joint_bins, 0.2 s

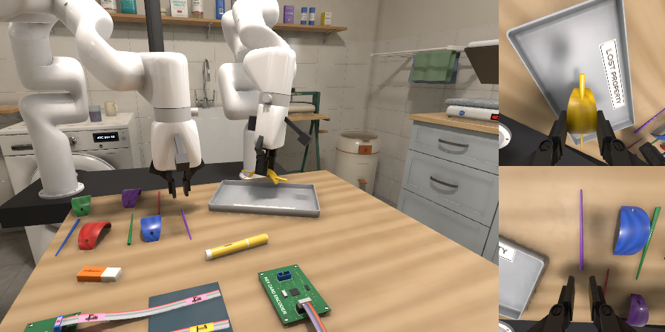R joints 29 18 21 113 -8 51 46, 407 62 68, 0 0 -100, 15 -99 0, 20. L joints -9 -31 15 159 20 48 41, 362 280 88, 7 -13 -99, 77 -62 14, 39. Camera 1013 92 309, -93 21 -32, 22 98 0

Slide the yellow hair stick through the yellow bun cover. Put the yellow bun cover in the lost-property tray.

128 129 128 127 128 129 128 57 112 132 131 124 110 132 143 84
